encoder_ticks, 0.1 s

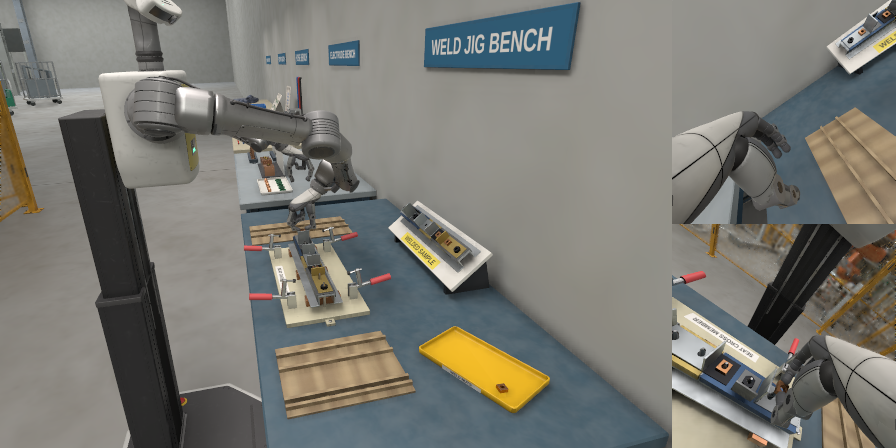R joints 81 6 -109 60 -46 73 53, 435 109 104, -1 -1 -100, -100 2 1, 5, tips 17 36 122, 18 66 123, 7 49 67, -12 46 60. L joints -9 82 -20 123 34 -46 57, 493 502 186, 0 0 -100, -100 -8 0, 50, tips 13 -18 134, 26 -83 136, 7 -84 136, -11 -44 71. Torso joints 915. Base. Camera 247 -1246 649, 21 91 -36, 97 -23 -3
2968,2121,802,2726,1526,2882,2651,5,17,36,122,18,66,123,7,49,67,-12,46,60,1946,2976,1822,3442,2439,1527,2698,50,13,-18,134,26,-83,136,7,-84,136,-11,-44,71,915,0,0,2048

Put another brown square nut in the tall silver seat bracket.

2957,2107,795,2706,1518,2876,2641,0,17,44,119,19,59,120,7,49,67,-11,46,61,1947,2976,1822,3443,2439,1527,2698,50,13,-18,134,26,-83,136,7,-84,136,-10,-43,71,915,0,0,2048
